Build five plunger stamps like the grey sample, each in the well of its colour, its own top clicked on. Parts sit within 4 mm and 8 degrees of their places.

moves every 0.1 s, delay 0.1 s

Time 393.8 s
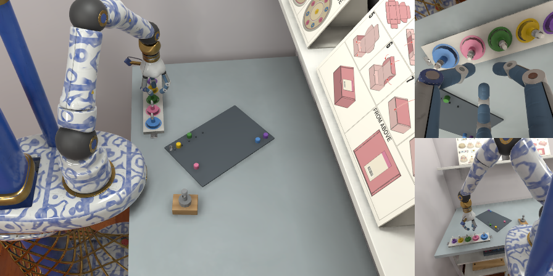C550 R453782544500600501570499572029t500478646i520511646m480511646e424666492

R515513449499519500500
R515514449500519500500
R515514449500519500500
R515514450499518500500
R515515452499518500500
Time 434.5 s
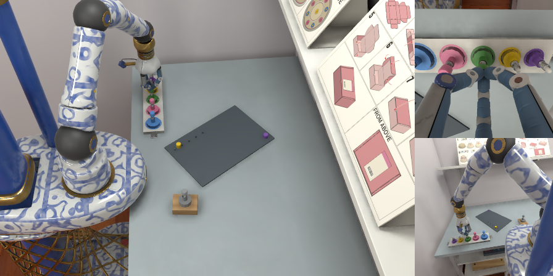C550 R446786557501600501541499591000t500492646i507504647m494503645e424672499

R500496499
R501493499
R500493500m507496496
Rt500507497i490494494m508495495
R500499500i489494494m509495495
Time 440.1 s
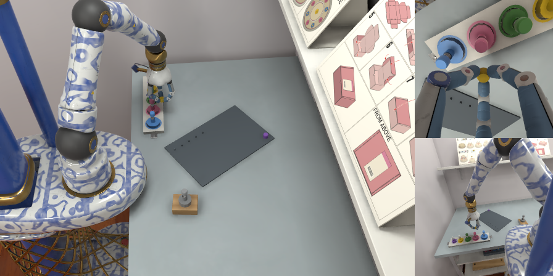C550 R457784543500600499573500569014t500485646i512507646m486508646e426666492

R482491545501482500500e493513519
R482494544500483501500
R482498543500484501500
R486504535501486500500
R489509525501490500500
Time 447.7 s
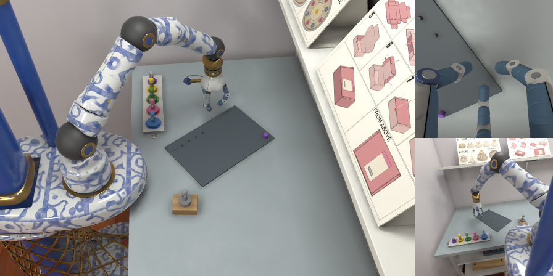C550 R508790536500600500541500591038t500473647i523513647m477513646e454682494

R555507469
R555507469
R554506469
R550506471
R544506474
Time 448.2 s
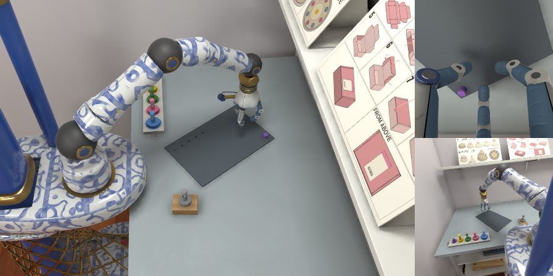C550 R537793520500600500541500591038t500473647i523513647m477513646e471694486

R536506480
R528505485
R518505490
R510505494
R504503498
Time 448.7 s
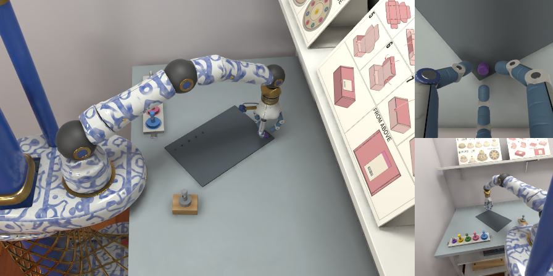C550 R552796511500600500541500591038t500473647i523513647m477513646e481707481

hold
hold
hold
R500506501t500505500i496497500m504498500
R500513501
R500514501t500505500i496497500
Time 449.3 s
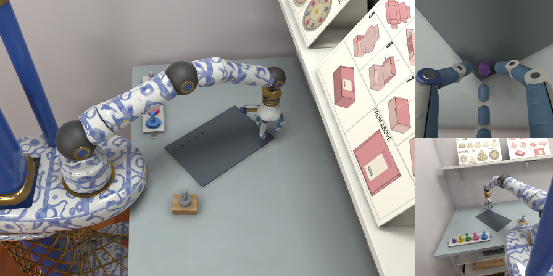C550 R553798511500600500541500591034t500475647i522512647m478513646e482709481

R500509501t500505500i495498500m504498500
R500505500t500505500i495498500m504498500
Rt500505500i495498500m504498500
Rt500505500i495497500m504498500
Rt500505500i495497500m504498500
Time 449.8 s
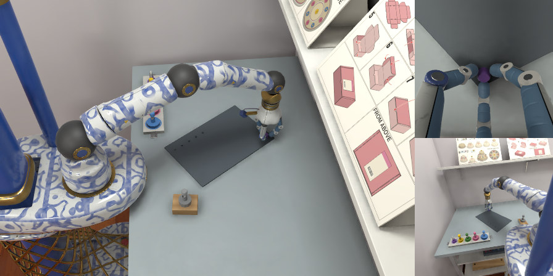C550 R553802511500600500541500591020t500483647i515509647m484510646e483712481

Rt500505500i495497500m504497500
Rt500502499i498498499m502499499
Rt500504497i494496496m506496497
Rt500508495i490494493m510494494
R499499501t500509495i488493493m511494494
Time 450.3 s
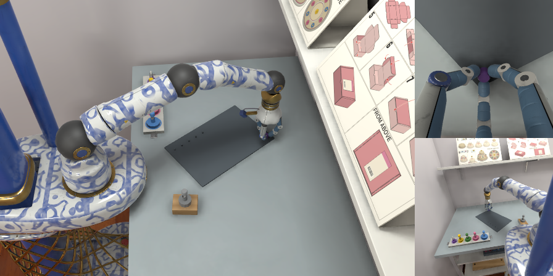C550 R553802511500600500541500591015t500485647i513507647m485508647e483712481

R496496502t500508496i489494494
R492493505
R482491512
R472490519
R463490525e478472516
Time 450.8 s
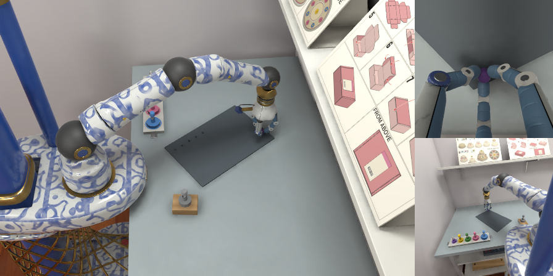C550 R548799515500600500541500591014t500486646i512507646m486508646e480707483

R459490528e475473518
R457491529
R456493529
R455494529
R455493529
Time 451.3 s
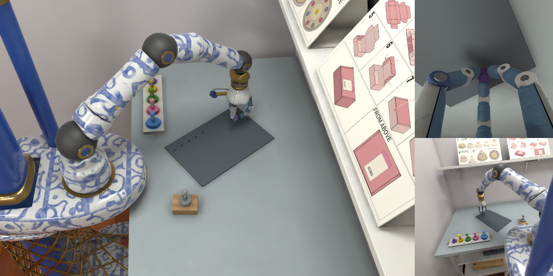C550 R525795530501600500541500591014t500486646i512507646m486508646e467693491

R456493529
R456493529
R456493530
R456493530
R456494529
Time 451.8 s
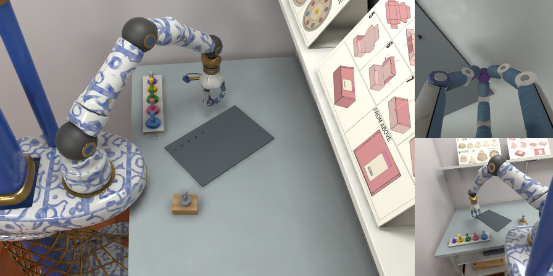C550 R504792544501600500541500591014t500486646i512507646m486508646e454685497

R456493529
R456493529
R456494529
R456493529
R456493529
